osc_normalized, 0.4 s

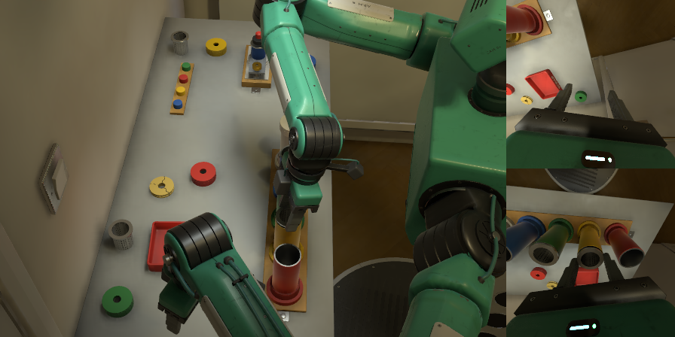R 362 136 151, 16 8 -98, -42 91 0, 50. L 474 399 210, 17 -4 -99, 25 97 0, 71. Camera 267 815 1085, 15 -63 -76, -97 -24 1

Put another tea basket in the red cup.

[0.025, 0.005, 0.025, -0.001, -0.004, 0.000, -0.13, 0.000, 0.000, 0.000, 0.000, 0.000, 0.000, -0.28]
